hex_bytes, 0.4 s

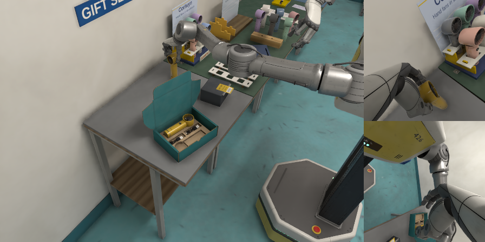R 448 580 1024, -51 85 7, 1 9 -100, 55, tips 13 15 134, 26 86 135, 7 87 135, -11 43 71. L -42 829 1271, 1 100 0, 70 -1 -72, 45, tips 14 -20 134, 26 -81 135, 7 -82 135, -11 -47 60. Base. Camera 963, 0 71 70, 100 0 0

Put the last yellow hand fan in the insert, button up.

8067FC7FB8008008007718008008008008008008008008008008008006A69967027F87F59CEB46800800800800800800800800800800800800800800800
